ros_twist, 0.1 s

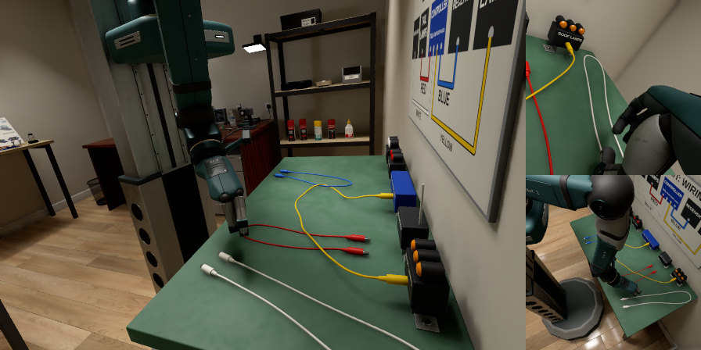R 427 -212 55, 16 2 -99, 76 -65 11, 11, tips 18 28 107, 18 65 108, 6 44 75. Base. Camera 716 -506 298, -58 75 -33, 81 57 -12

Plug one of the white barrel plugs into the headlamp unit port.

twist: {linear: {x: -0.081, y: -0.004, z: -0.042}, angular: {x: 0.56, y: -0.53, z: -0.98}}
gripper: {position: 0.011}
thumb: {thumb_x: 0.000, thumb_y: 0.000, thumb_z: 0.000}
index: {index_x: 0.000, index_y: 0.000, index_z: 0.000}
middle: {middle_x: 0.000, middle_y: 0.000, middle_z: 0.000}
cmd_vel: {linear: {x: 0.000, y: 0.000}, angular: {z: 0.00}}
